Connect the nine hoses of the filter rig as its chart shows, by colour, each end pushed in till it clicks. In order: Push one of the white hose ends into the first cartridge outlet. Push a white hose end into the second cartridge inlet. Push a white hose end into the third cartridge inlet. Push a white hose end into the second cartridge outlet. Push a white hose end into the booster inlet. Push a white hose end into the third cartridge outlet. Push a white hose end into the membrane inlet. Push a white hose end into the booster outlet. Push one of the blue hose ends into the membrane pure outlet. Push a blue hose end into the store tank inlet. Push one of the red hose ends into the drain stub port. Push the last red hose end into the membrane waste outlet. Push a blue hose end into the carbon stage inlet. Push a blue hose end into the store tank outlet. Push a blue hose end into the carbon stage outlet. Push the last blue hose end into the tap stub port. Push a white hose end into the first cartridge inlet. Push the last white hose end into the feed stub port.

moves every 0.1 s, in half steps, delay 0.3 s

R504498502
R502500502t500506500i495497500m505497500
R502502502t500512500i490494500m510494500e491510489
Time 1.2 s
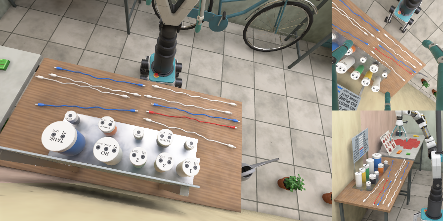C567 R521591371500600500600500497175t500404700i583548700m417548700e456552425

R502504502t500512500i490494500m510494500e490510487
Rt500511500i491495500m509495500e492510487
Rt500511500i490495500m510495500
Rt500511500i490495500m510495500
Rt500511500i491495500m509495500
Rt500511500i491494500m509494500
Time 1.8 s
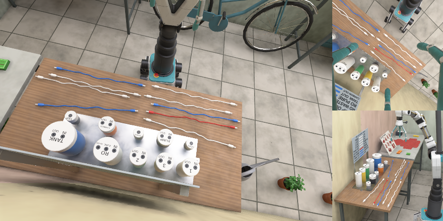C567 R521592371500600500600500497152t500418700i572541700m428541700e455553424

Rt500511500i491494500m509494500
Rt500511500i490494500m510494500
R505496505t500511500i490494500m510494500
Rt500511500i490494500m510494500
Rt500511500i490494500m510494500
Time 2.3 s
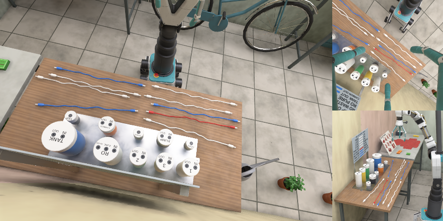C567 R521592371500600500600500497117t500436700i556532700m444532700e454553424

Rt500512500i490494500m510494500
R503498504t500512500i490494500m510494500
Rt500512500i489494500m511494500
Rt500512500i489494500m511494500
Rt500513500i489494500m511494500
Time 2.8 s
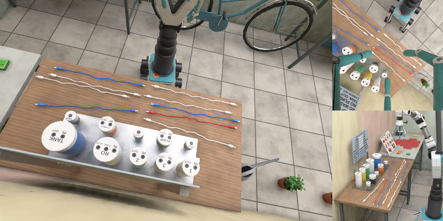C567 R521592372500600500600500497081t500454700i541523700m459523700e455553424

R504494502t500513500i489494500m511494500e494506487
R503484504t500506500i495497500m505497500e485518460
R503466506t500504500i495497500m505497500e479522439
R501450506498500500500t500504499i496498499m504498499e484512438
R501434506t500509498i489494497m511494497e495488461
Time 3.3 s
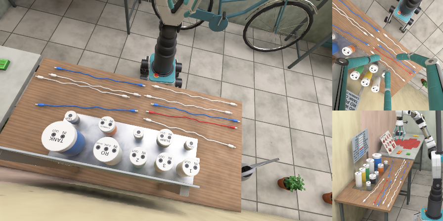C567 R521592372500600500600500497042t500475700i525514700m475514700e455553424

R501430506t500501499i498499499m502499499e506466485
R503434504t500497501i501501501m499501501e508454499
R504438502t500495501i504502502m496502502e507450505
R504444500e505448507
R502446500e505448507
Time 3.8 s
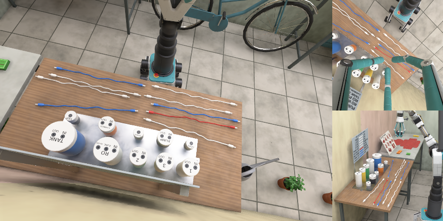C567 R521583372500600499600500497022t500483698i515509698m485509698e453553415

R502448500e503450506
R502448498e503452504
R502450500e504452502
R502454498e502454502
R502462500502500500500e496456501
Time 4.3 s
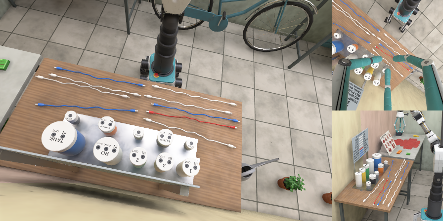C567 R521570372500600499600500497030t500479699i518511700m482511700e455542417

R502476498e494468499
hold
hold
R504498502
hold
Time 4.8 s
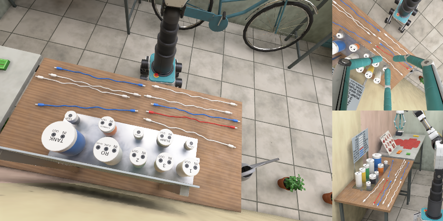C567 R521562372500600500600500497030t500479699i518511700m482511700e455532418

hold
B502502501
B508510507
B517522517
R515500496500500502500 B525534525
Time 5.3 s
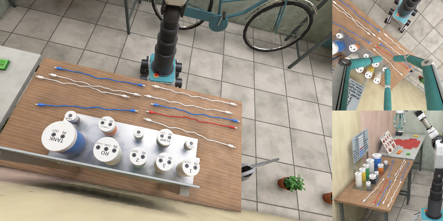C567 R521562372500600500600500497030t500479699i518511700m482511700e455532418

B531542531
R522498501 B534546534
B533544533
B529536528
B521525520
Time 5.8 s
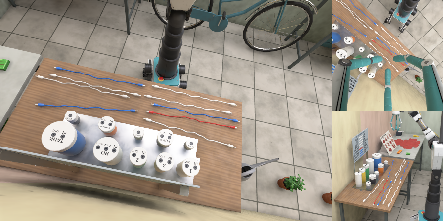C567 R540562361501600500600499504030t500479699i518511700m482511700e474531403

B511512511
hold
hold
hold
hold
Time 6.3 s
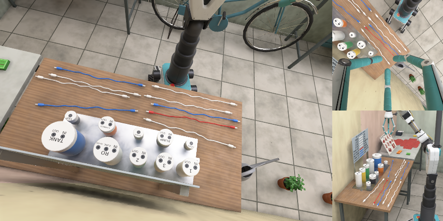C567 R571562349499600500599501513030t500479699i518511700m482511700e495532386

hold
hold
hold
hold
hold
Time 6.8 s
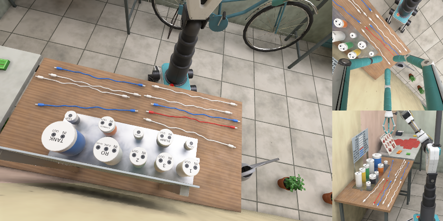C567 R566561350500600500599500513030t500479699i518511700m482511700e495532385

hold
hold
hold
R500480504500506500500e504486517
R496472503500514500500e506472531
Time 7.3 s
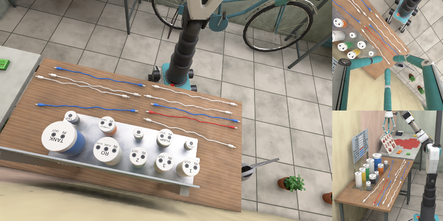C567 R568561350500600500599500513030t500479699i518511700m482511700e496532385

R489498505500528500500e488478533
R485542506500538500500e461494519
R479578504500546500500e444508509
R480590502500550500500
R485586504500552500500
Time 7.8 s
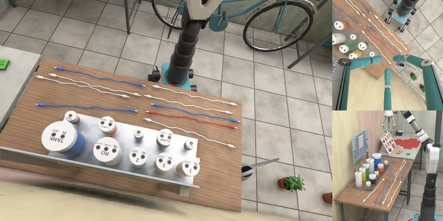C567 R567559350500600500600500506030t500479699i518511700m482511700e496528389

R491582505500552500500
R495578505500550500500e467506506
R496578503500550500500e473504507
R498576504500550500500e477502509
R498574504500552500500
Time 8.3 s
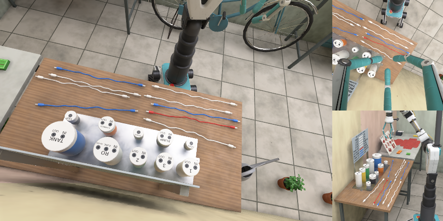C567 R563576350500600500596500472030t500479699i518511700m482511700e486530391

R498572502500552500500
R498572502500552500500
R500572504500550500500e479516489
R500574504498550500500e480522483
R500574504498550500500e482518486
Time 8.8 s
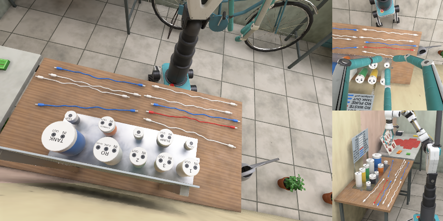C567 R562592350500600500580500440030t500479699i518511700m482511700e482530392

R498576502500550500500e489512493
R500576504500552500500
R500578504500552500500
R500582504500552500500
R498586502500550500500e502502496
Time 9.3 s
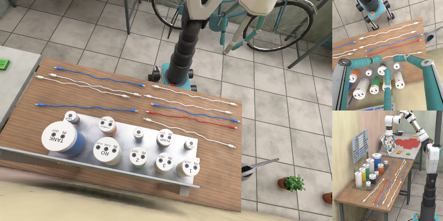C567 R561607350500600500553500416030t500479699i518511700m482511700e480533391

R498592502500550500500
R498596502498550500500e502514482
R500596504498542500500e494528467
R500594504498534500500
R500580502
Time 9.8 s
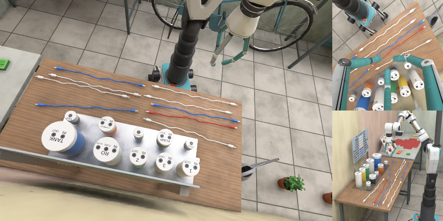C567 R561625350500600501520501402030t500479699i518511700m482511700e481533390

R500562502500510500500
R501538504
hold
hold
R502500502
